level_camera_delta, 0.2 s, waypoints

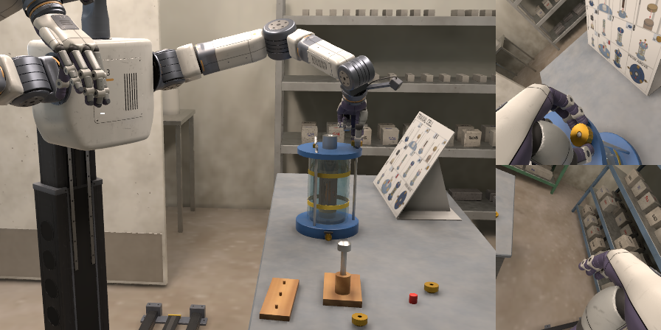R -284 127 1060, 0 100 0, 78 0 -63, 96, tips 15 -12 123, 21 106 124, 4 106 125, -13 107 122, -28 104 102. L 298 323 1664, 0 100 0, -13 0 -99, 24, tips 15 -27 124, 24 -65 125, 7 -66 125, -10 -40 61, -21 -40 56. Base. Camera 577, 0 23 97, 100 0 0

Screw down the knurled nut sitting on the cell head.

R500500501500500500500t500500500 L500500500500559500485t500489498i499504499m500503498r500500497l500500498 B500500500
